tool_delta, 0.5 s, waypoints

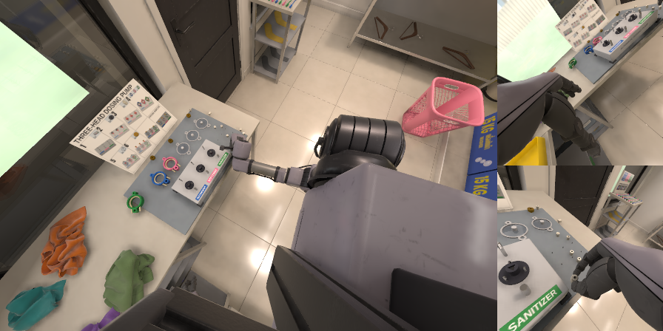R -92 836 383, -29 96 -5, 5 7 100, 2, tips 15 33 124, 21 56 125, 5 44 65, -12 42 58, -28 40 52. L -164 709 -249, 0 100 0, 78 0 -63, 96, tips 15 12 123, 26 -105 124, 5 -106 125, -16 -106 122, -40 -102 103. Base. Camera 1732, 0 95 31, 100 0 0

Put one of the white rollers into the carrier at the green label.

R539519465519501446498t501506498i499494498m500500500r500499501l500499501 L500500500 B500500500
